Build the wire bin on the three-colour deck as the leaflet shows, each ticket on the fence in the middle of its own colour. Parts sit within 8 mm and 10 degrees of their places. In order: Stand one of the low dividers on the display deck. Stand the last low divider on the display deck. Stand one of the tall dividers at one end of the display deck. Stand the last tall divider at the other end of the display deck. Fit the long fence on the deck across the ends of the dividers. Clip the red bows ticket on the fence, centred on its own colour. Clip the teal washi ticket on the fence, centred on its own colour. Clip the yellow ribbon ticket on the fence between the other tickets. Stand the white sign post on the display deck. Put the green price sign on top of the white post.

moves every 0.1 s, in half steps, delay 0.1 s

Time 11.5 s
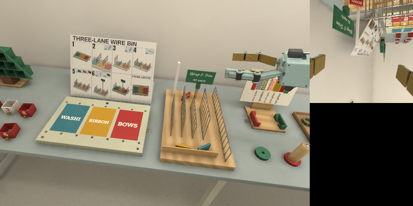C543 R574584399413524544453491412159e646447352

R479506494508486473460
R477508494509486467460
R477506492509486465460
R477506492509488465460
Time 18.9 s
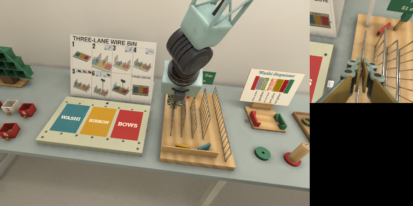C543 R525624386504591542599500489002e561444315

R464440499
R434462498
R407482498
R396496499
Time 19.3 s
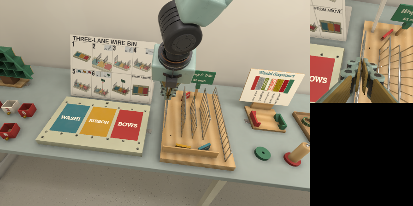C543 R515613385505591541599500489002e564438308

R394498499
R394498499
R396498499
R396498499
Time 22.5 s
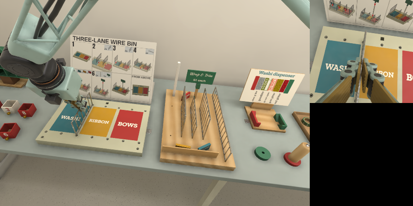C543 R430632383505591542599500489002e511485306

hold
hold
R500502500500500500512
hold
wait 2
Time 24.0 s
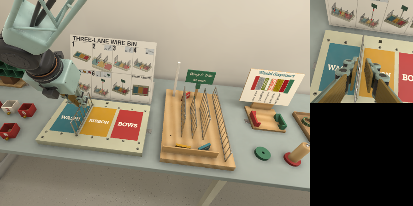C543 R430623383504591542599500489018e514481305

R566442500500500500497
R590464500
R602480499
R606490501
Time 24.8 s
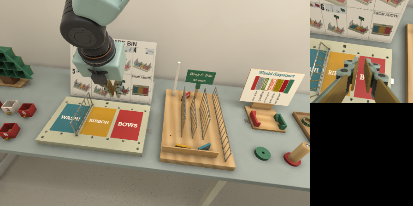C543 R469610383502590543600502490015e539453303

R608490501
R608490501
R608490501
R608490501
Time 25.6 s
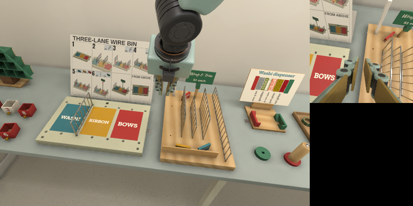C543 R516605383502590543600502490015e566435303

R606492501
R600496501
R593502502
R570520502
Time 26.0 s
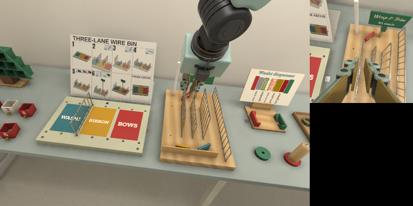C543 R539604383502591542600502490015e580428302

R548540500
R524566502
R508576501
R500564500
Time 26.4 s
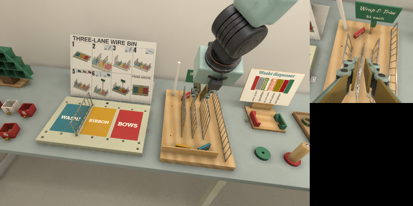C543 R548614384503591542599501490015e581430308

R500540498
R500516498
hold
hold
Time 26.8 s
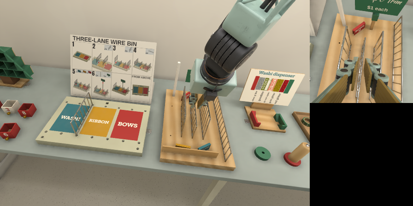C543 R547622384504591542599500489015e574436314

R500500500
hold
R500506500
R500514500
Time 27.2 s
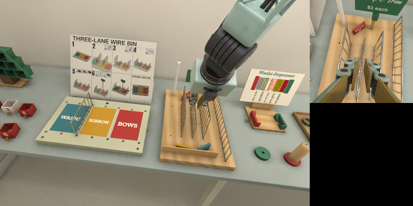C543 R547622383504591542599500489015e574436314

R500528500
R500538500
R500538502
R500530500
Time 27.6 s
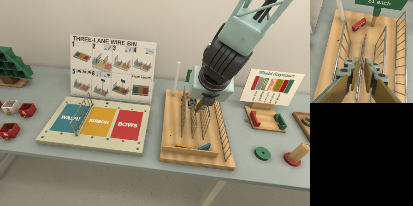C543 R547628384504591542599500489015e571440318

R500518498
hold
R500500500
R500500500500500500485
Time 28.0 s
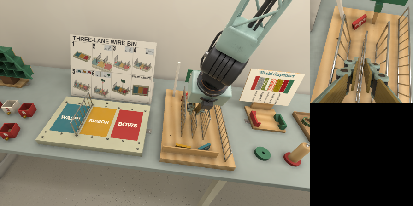C543 R547631383504591542599500489015e568443321

hold
hold
hold
hold
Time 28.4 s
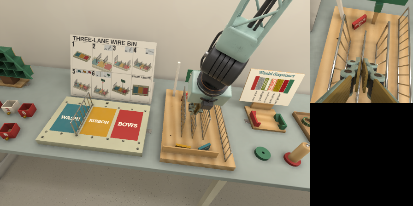C543 R547632383504591542599500489002e568443321

hold
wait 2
R500486500
R500470500
R500446500
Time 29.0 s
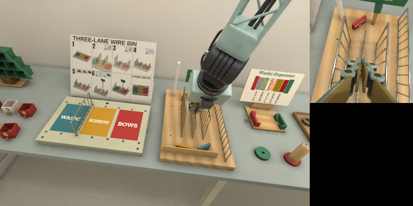C543 R547630383505590542599500489002e569442320

R500430502
R502412500
R500404500
R498398500
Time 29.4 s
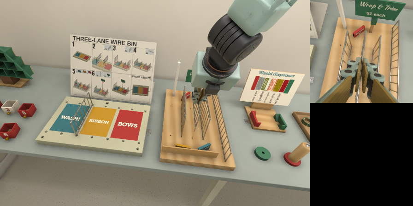C543 R548613384504591542599501490002e578432310

R494394501
R480400500
R460416499
R432456498
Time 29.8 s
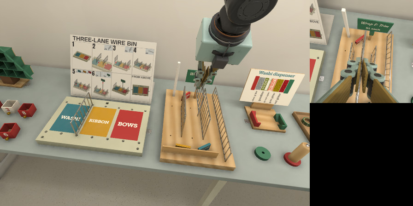C543 R544591383504591542599501490002e590422296

R411496498
R398522499
R395532497
R395534497
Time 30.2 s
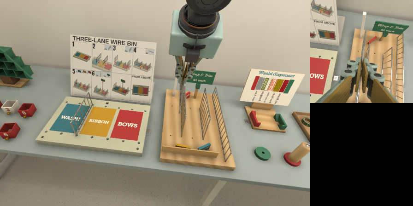C543 R525590382506591542599499489002e582425295

R395536497
R395534497
R395534497
R395536497
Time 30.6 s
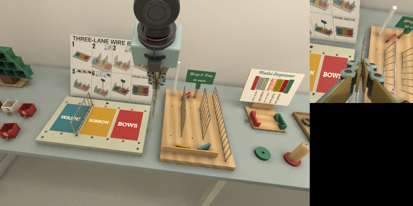C543 R502598381506591542599498489002e565434299

R395536497
R395536497
R397536497
R401536496
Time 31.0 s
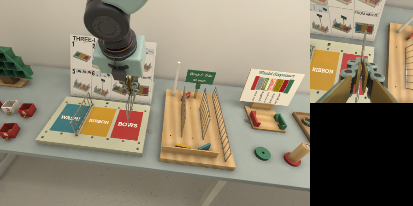C543 R480605380506591541599498489002e548445301

R411536498
R434542500
R460550501
R480548502
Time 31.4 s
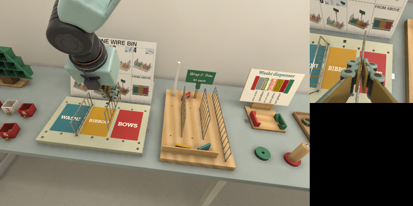C543 R463614379506591542599499488002e535456302

R496538500
R502522500
hold
hold
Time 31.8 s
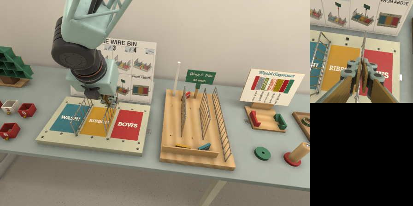C543 R461621379504590543599500489002e531461304

R500512500
R500526500
R500530500
R500524498
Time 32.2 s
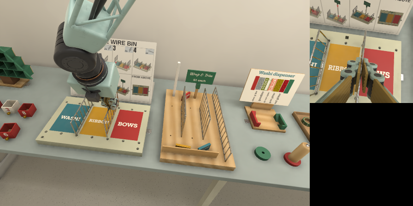C543 R461625379505591542599500489002e529462304

R500520498
R500522500
R502522500
R500520500
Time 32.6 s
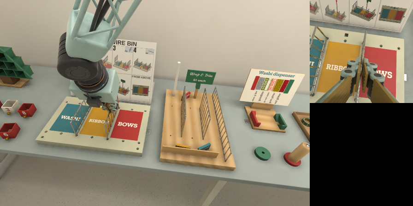C543 R461630379504590542599500489002e527465305

hold
R500502500
hold
hold
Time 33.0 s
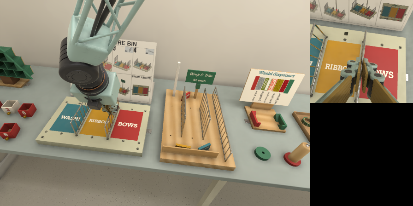C543 R461632379504590542599500489002e526467306

R500502500500500500512
hold
hold
hold
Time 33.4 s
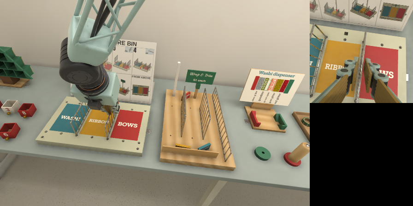C543 R461632379504590542599500489018e526467306

hold
hold
R500486500
R502470500
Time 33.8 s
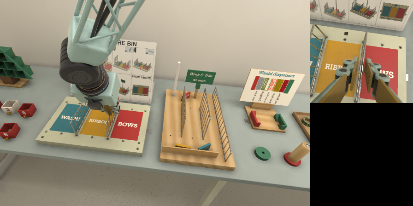C543 R461632379504590542599500489018e526467306

R504444500
R508426501498500500504
R532422503
R563434505
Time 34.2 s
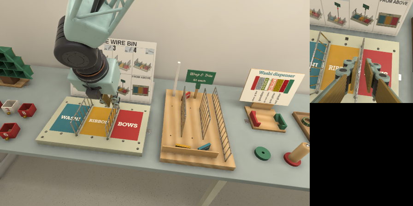C543 R463618379504591542599501490018e531460304

R587456507
R601470507500502498500
R603478507
R603480507
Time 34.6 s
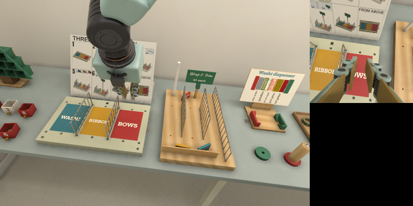C543 R482609381503591542599501490022e546447302

R605480507
R605480507
R605478507
R603478507
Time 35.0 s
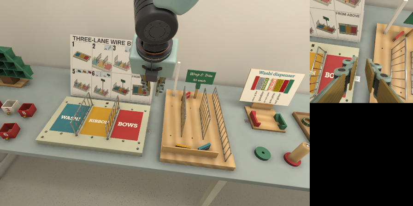C543 R505605382503591542599502490022e560438302

R603480507
R603482507
R589488508
R569500506
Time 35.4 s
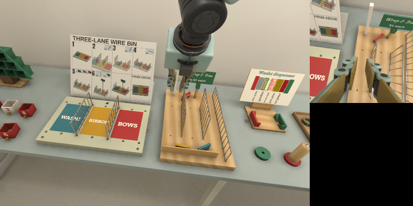C543 R527600384503591542599502490022e575430301

R546522502
R528540502
R510542503
R502534502
